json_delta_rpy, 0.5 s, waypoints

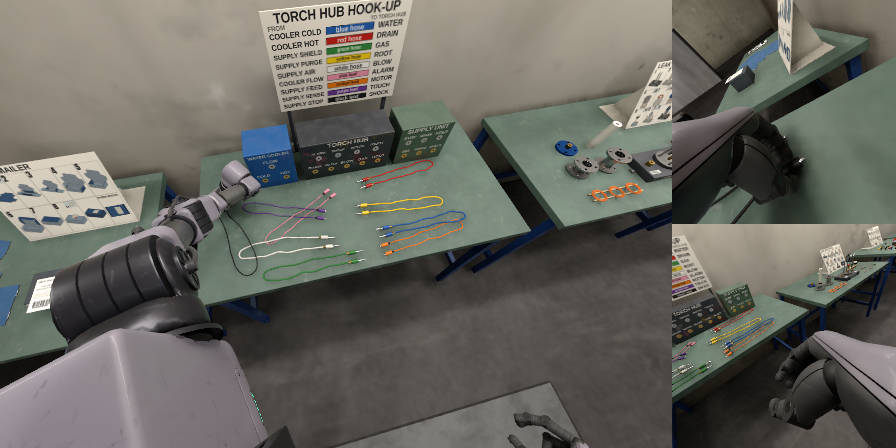R 422 -243 278, -29 63 -72, 95 27 -14, 22, tips 15 29 124, 22 66 125, 5 66 125, -11 40 66, -27 38 60. L 90 754 16, -1 7 -100, 99 -17 -2, 23, tips 15 -28 125, 22 -65 125, 5 -67 125, -11 -40 65, -27 -38 59. Base. Head 58 62. Camera 194 54 876, 25 40 -88, 85 -53 0

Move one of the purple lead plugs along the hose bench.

{"right": {"thumb": {"thumb_x": 0.0, "thumb_y": -0.2, "thumb_z": 0.0}, "index": {"index_x": -0.3, "index_y": 0.2, "index_z": 0.2}, "middle": {"middle_x": 0.0, "middle_y": -0.6, "middle_z": 0.1}, "ring": {"ring_x": 0.1, "ring_y": -0.1, "ring_z": -0.7}, "little": {"little_x": 0.3, "little_y": 0.0, "little_z": -0.7}}, "left": {"position": {"x": -1.0, "y": -5.9, "z": 31.4}, "thumb": {"thumb_x": 0.3, "thumb_y": 0.3, "thumb_z": 0.0}, "index": {"index_x": 0.1, "index_y": 0.1, "index_z": 0.0}, "middle": {"middle_x": 0.0, "middle_y": 0.7, "middle_z": 0.0}, "ring": {"ring_x": -0.1, "ring_y": 0.0, "ring_z": 0.6}, "little": {"little_x": -0.1, "little_y": -0.1, "little_z": -0.2}}}
